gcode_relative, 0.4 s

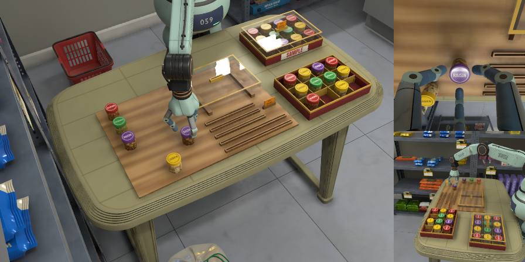R 558 -363 76, 0 0 -100, 50 87 0, 56, tips 0 -36 146, 31 18 146, -31 18 146. Base. Camera 1420 -711 1048, -62 28 -73, 47 88 -6

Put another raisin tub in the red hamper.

G91 G1 X0.7 Y0.2 Z-13.5 A0.0 B0.0 C0.0 S46.1
M100 (thumb) 0.0 1.6 0.7
M100 (index) -0.6 -0.9 0.1
M100 (middle) 0.9 -1.1 0.1
